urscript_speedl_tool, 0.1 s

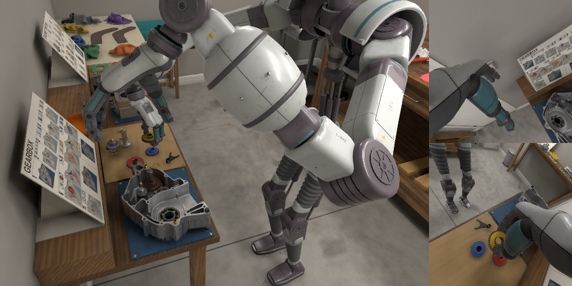R -231 770 1032, -16 98 15, 70 22 -68, 39, tips 21 27 153, 30 86 154, 6 86 154. L -157 375 548, 0 100 1, 94 0 35, 119, tips 22 14 152, 30 -130 154, 6 -130 154. Base. Camera 895, 2 61 79, 100 -3 0

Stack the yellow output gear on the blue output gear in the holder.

speedl(in_tool([0.065, -0.066, 0.124, 0.00, 0.00, 0.00]), a=5) # right
rq_move(203) # right
set_thumb([0.000, 0.000, 0.000]) # right
set_index([0.000, 0.000, 0.000]) # right
set_middle([0.000, 0.000, 0.000]) # right
speedl(in_tool([0.000, 0.000, 0.000, 0.00, 0.00, 0.00]), a=5) # left
rq_move(0) # left
set_thumb([0.000, 0.000, 0.000]) # left
set_index([0.000, 0.000, 0.000]) # left
set_middle([0.000, 0.000, 0.000]) # left
set_base([0.000, 0.000, 0.00])
